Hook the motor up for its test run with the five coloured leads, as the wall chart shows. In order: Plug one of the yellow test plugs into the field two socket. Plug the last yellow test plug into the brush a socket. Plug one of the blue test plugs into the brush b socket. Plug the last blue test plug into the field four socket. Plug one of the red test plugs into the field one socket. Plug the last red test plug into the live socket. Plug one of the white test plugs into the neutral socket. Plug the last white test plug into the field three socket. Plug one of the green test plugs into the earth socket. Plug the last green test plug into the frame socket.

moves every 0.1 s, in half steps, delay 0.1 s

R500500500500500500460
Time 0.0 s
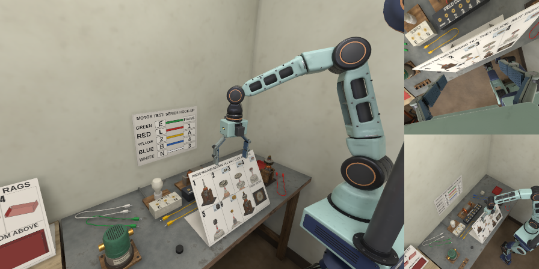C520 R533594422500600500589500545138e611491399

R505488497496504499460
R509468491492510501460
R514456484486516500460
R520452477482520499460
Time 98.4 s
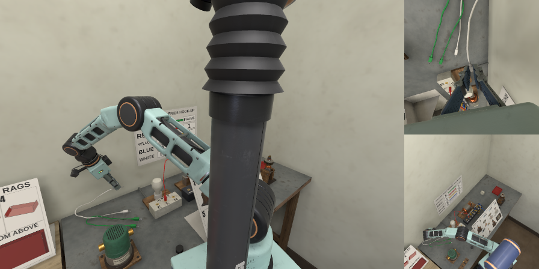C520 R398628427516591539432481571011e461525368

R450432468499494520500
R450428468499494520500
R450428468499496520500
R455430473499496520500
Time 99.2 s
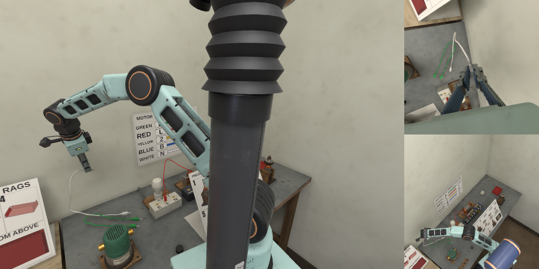C520 R379598415485591538435462566011e470512362

R475418492499496520500
R478416497499496520500
R482412499499494522500
R484410500501494522500
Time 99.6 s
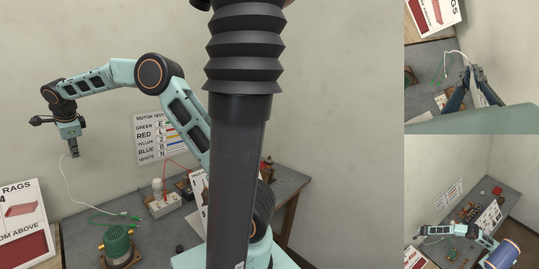C520 R373579413470588537439453564011e476506360

R488410500501494520500
R492412501499496520500
R495412505499496520500
R499412510499494518500
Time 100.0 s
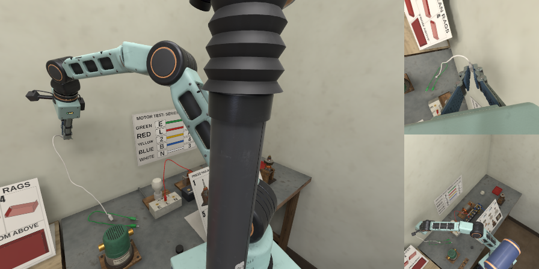C520 R370557413453581535446443562011e486499359

R499416506500496516500
R499420504500496514500
R502434500501498510500
R502450502
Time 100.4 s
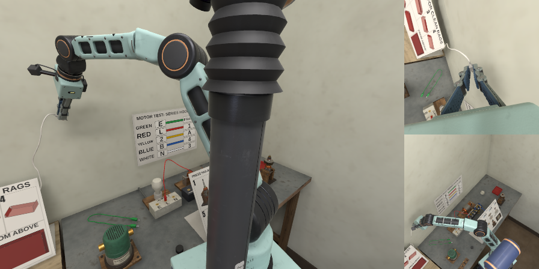C520 R370538415443575533451437560011e491497359

R500474502500500502500
hold
hold
hold
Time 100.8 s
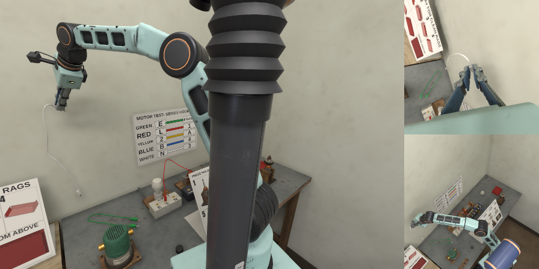C520 R370534415442575533452436560011e491497359

hold
hold
hold
hold
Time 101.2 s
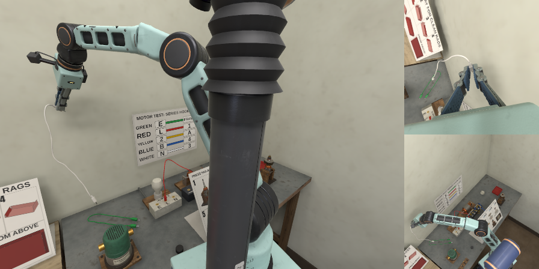C520 R370534415442574533452436560011e491497359

hold
hold
hold
hold
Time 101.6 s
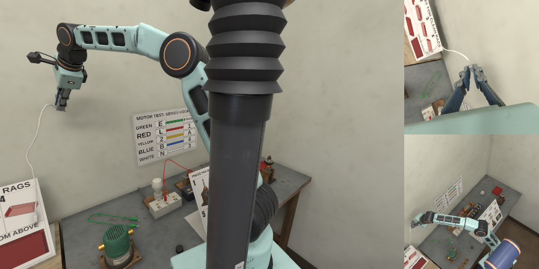C520 R370534415442574533452436560011e491497359

hold
hold
hold
hold
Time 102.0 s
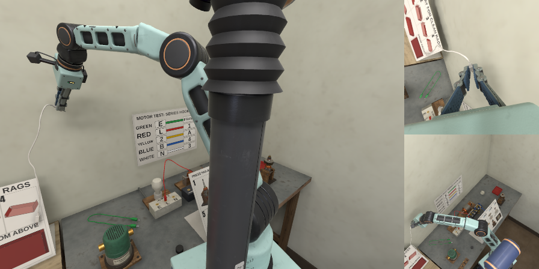C520 R370534415442574533452436560011e491497359

hold
hold
hold
hold
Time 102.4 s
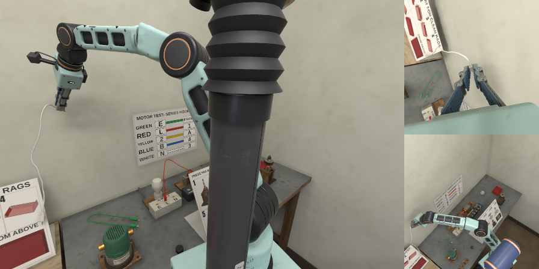C520 R370534415442574533452436560011e491497359

hold
hold
hold
hold
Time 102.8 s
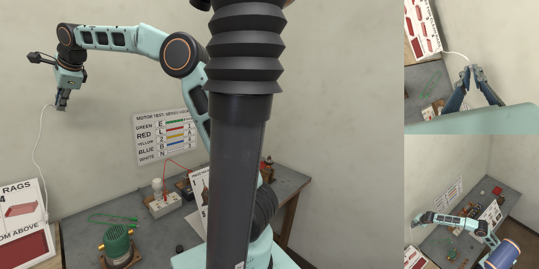C520 R370534415442574533452436560011e491497359

hold
hold
hold
hold
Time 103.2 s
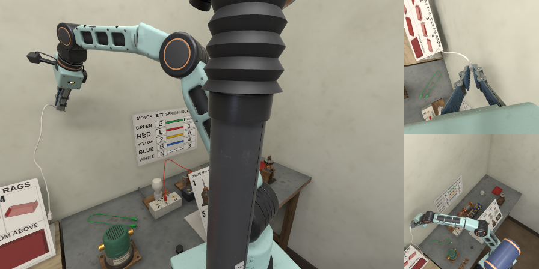C520 R370534415442574533452436560011e491497359

hold
hold
hold
Re508502515
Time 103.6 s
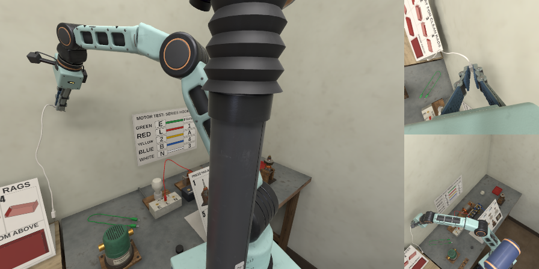C520 R370534415442574533452436560011e491497359

Re512504526
Re510506526
R500500500e508510525
Re508510527
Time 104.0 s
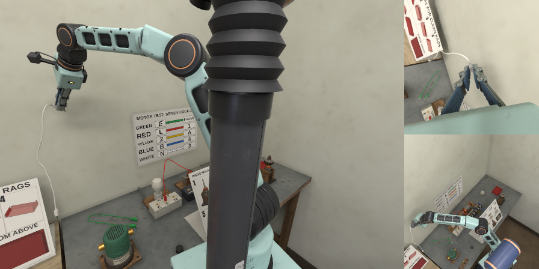C520 R370534415442574533452436560011e492498363

Re508510529
Re508512529
Re508514529
R500500500e508516529
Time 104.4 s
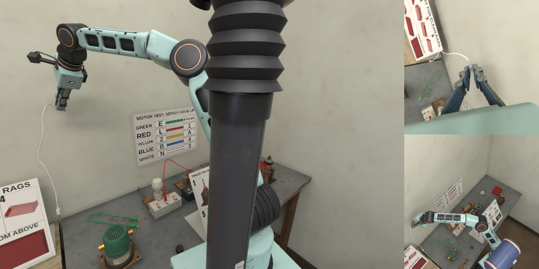C520 R370534415442574533452436560011e494501371

R510518489e520504517
R520540477498500500500
R527556466496502501500
R534566460492504501500
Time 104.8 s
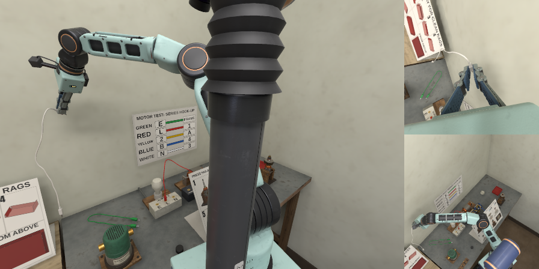C520 R373540411442574533452436561011e500499371

R539568457490504499500
R541564453488504498500
R546558450488504498500
R552552447488504500500
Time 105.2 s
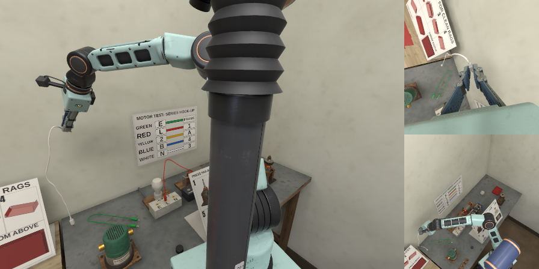C520 R380553403442576530455440566011e507495367

R558544448490502501500
R564540449488502500500e549476453
R563538459488502502500e546482462
R559536470488500502500e546488472
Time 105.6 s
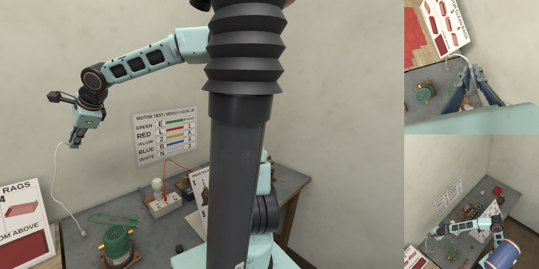C520 R395564390442578524458445572011e520488354

R561538483486498502500e548496491
R569544496482496501500e559506523
R574548509480496501500e569518554
R568554516479496503500
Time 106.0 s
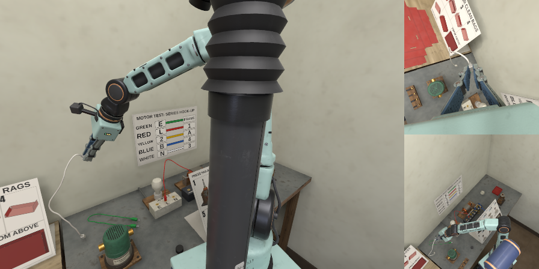C520 R407572387440578517458452577011e528487353

R559558523482494501500
R554564532482494499500
R551568538482494499500
R551568540484494500500
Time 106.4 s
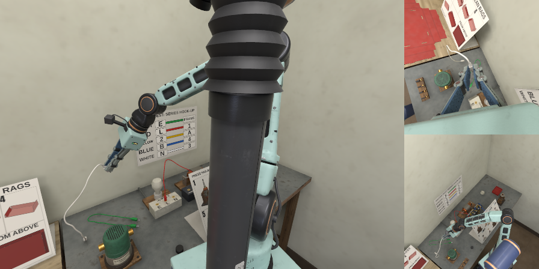C520 R422587394439579501455464582011e545499375

R549564539484494500500
R547564541484494500500
R546564545486496498500
R544562543486496498500
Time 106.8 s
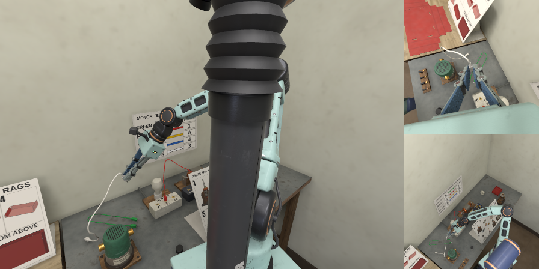C520 R431600401438578489451473583011e553510388

R547562541486494498500
R548560543486496498500
R550556544486496498500
R552554544486496498500
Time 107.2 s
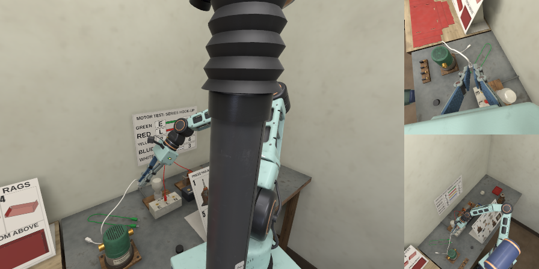C520 R443615412440576477448484584011e562530400

R556552547486498500500
R558546547486498502500
R557538551488500502500
R558530557487502504500
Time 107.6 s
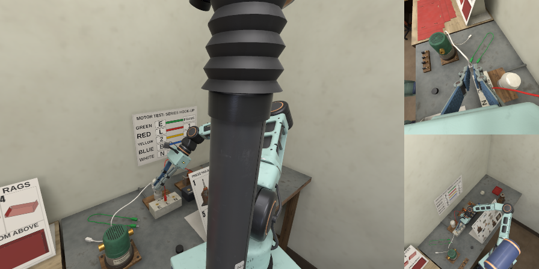C520 R456626423440573467446493584011e569546404

R556526563485504508500
R548524570486506512500
R537532566488508512500
R523548550490506511500
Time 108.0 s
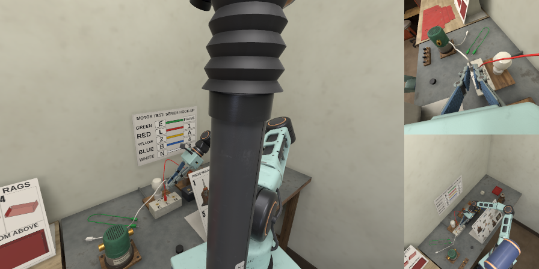C520 R467632437434564462449499586011e573560406

R510556530495504507500
R502552514
R499536504
R500518500
